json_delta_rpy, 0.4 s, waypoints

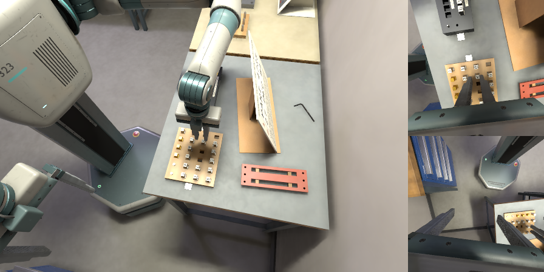R 393 -261 1074, 0 0 -100, 0 100 0, 128. L 511 120 871, -1 0 -100, 97 26 -1, 22. Base. Camera 701 -162 1540, -24 38 -89, 89 44 -5

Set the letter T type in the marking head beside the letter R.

{"right": {"position": {"x": -0.1, "y": -0.8, "z": -0.3}, "rotation": {"roll": 0.1, "pitch": 0.0, "yaw": 0.0}}, "left": {"position": {"x": 29.6, "y": -93.7, "z": -7.3}, "rotation": {"roll": -0.3, "pitch": -0.3, "yaw": 0.0}}}
